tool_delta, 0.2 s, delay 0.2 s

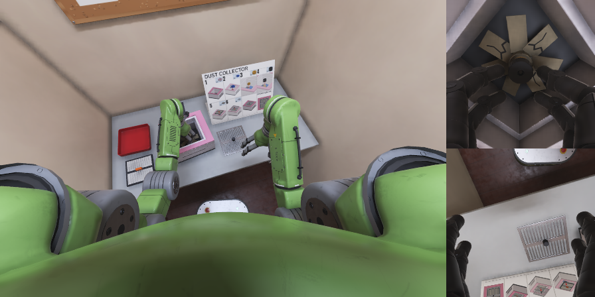R 160 584 262, 0 100 0, -100 0 -5, 126, tips 18 -74 147, 18 74 147, -18 74 147, -18 -74 147. L -211 740 400, 0 100 0, 93 0 -37, 36, tips 18 26 146, 18 -26 146, -18 -26 146, -18 26 147. Base. Camera 1616, 0 91 41, 100 0 0

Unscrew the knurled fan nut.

R500500500500500500500 L500497500500500520501t500501500i500500500m500500500r500500500 B500500500
